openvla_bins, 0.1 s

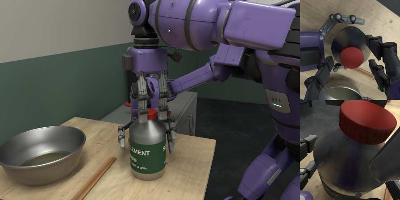R -6 134 635, 8 69 -72, -100 3 -8, 128. L -8 25 618, 0 95 32, 36 29 -89, 74. Camera 411, -1 -95 -31

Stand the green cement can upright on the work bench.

128 127 128 128 129 128 255 128 127 128 128 128 128 148
